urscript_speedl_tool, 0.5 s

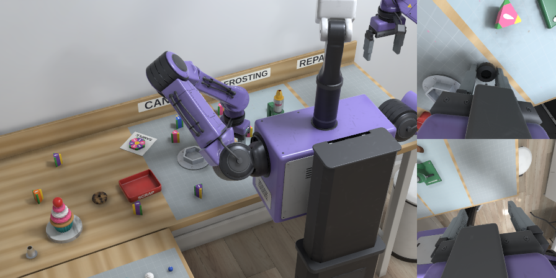R 518 1069 1644, 0 100 0, 94 0 33, 94. L 54 1362 1530, 0 100 0, 88 0 -47, 44. Base. Camera 1377, -1 65 76, 100 2 0

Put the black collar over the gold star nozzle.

speedl(in_tool([0.000, 0.000, 0.000, 0.00, 0.00, 0.00]), a=5) # right
rq_move(0) # right
speedl(in_tool([0.019, 0.009, -0.123, 0.00, 0.00, -0.34]), a=5) # left
rq_move(169) # left
set_base([0.000, 0.000, 0.000])
